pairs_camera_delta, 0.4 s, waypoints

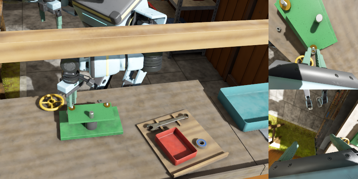R -402 -321 1481, -9 77 63, 78 45 -44, 110. L -261 53 1274, -10 77 62, -50 50 -71, 16. Base. Camera 1848, 10 -77 -63

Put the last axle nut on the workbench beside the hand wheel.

R: position x=+0 y=+0 z=+0 | L: position x=-12 y=-14 z=-16 rotation rx=-2.0 ry=+13.7 rz=+10.8 grip=-16 | base forward=+0 left=+0 turn_left=+0.0
